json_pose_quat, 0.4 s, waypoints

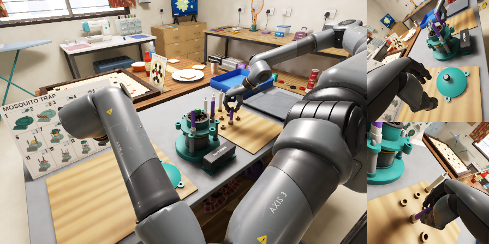R 530 -111 97, 0 0 -100, 87 50 0, 14, tips 17 30 123, 25 62 125, 6 59 125, -13 40 66. L 420 447 204, 0 0 -100, -64 76 0, 45, tips 17 -16 124, 26 -78 125, 6 -78 124, -15 -78 121. Base. Camera -22 574 598, 68 -48 -55, -60 -80 -4
{"right": {"position": [0.530, -0.111, 0.097], "rotation": [0.000, -0.502, -0.865, 0.000], "gripper": 0.014, "thumb": [0.017, 0.030, 0.123], "index": [0.025, 0.062, 0.125], "middle": [0.006, 0.059, 0.125], "ring": [-0.013, 0.040, 0.066]}, "left": {"position": [0.420, 0.447, 0.204], "rotation": [0.001, 0.343, -0.939, 0.001], "gripper": 0.045, "thumb": [0.017, -0.016, 0.124], "index": [0.026, -0.078, 0.125], "middle": [0.006, -0.078, 0.124], "ring": [-0.015, -0.078, 0.121]}, "base": [0.000, 0.000, 0.000]}

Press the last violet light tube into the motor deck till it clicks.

{"right": {"position": [0.530, -0.111, 0.112], "gripper": 0.010, "thumb": [0.017, 0.030, 0.124], "index": [0.025, 0.054, 0.125], "middle": [0.006, 0.058, 0.124]}, "left": {"thumb": [0.016, -0.015, 0.124]}}
